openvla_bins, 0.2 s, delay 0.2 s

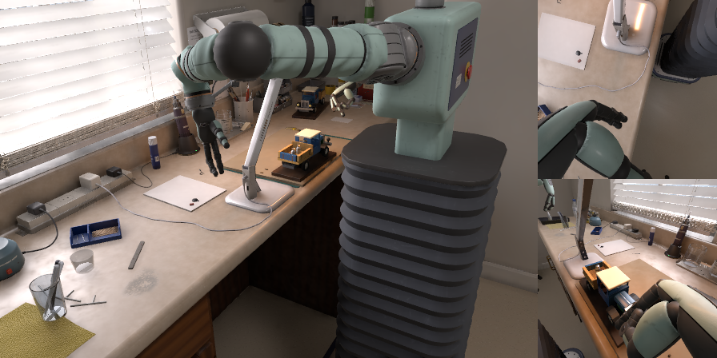R 242 -212 1494, 11 97 -22, -98 14 11, 0, tips 18 37 67, 14 40 105, 5 36 63. L -100 -45 986, 41 81 -41, 24 -53 -81, 81, tips 13 10 103, 18 -89 104, 3 -90 105. Base. Camera 612, -4 -90 -43

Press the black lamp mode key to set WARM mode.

138 129 137 124 111 129 0 128 128 128 128 128 128 128 128 128 128 128 128 128 128 128 255 128 128 128 128 128 128 128 128 128 128 128 128
